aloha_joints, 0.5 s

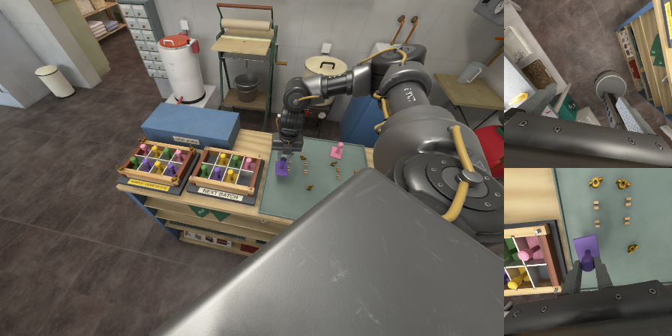R joints 88 62 -112 106 -68 -7 -7, 438 -444 1007, 0 0 -100, -66 -76 0, 24. L joints -15 134 20 108 -74 39 127, 415 481 1359, 0 0 -100, 0 -100 0, 110. Torso joints 917. Base. Head -36 53. Camera 111 -44 1605, 49 -36 -80, -59 -81 0
[-0.261, 2.337, 0.347, 1.882, -1.295, 0.689, 2.221, 1.00, 1.536, 1.082, -1.948, 1.844, -1.180, -0.124, -0.116, 0.22, 0.917, 0.000, 0.000, 0.000, -0.631, 0.921]

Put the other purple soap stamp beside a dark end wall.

[-0.261, 2.329, 0.347, 1.892, -1.292, 0.680, 2.230, 1.00, 1.484, 0.740, -1.865, 1.772, -1.229, -0.134, 0.284, 0.16, 0.921, 0.000, 0.000, 0.000, -0.630, 0.921]
